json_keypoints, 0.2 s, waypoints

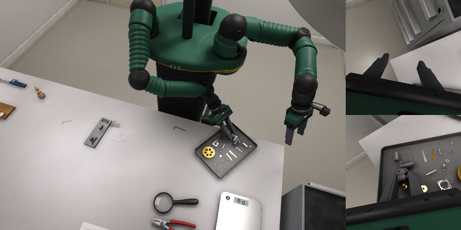R 299 329 23, 35 66 -67, 89 -46 0, 24. L 302 568 154, 19 28 -94, 82 -57 0, 70. Base. Camera 893 231 985, -53 -18 -83, -33 95 0
{"right": {"points": [257.7, 249.8, 102.7, 279.7, 339.2, 22.6, 318.7, 318.7, 22.6]}, "left": {"points": [278.4, 534.8, 267.4, 338.8, 542.3, 154.5, 264.8, 593.8, 154.4]}, "base": [0.0, 0.0, 0.000]}

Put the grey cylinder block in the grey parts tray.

{"right": {"points": [257.5, 250.0, 102.0, 281.7, 338.1, 21.9, 315.7, 320.3, 21.8]}, "left": {"points": [278.5, 534.8, 267.3, 338.9, 542.4, 154.5, 264.9, 593.9, 154.4]}, "base": [0.0, -0.1, 0.000]}
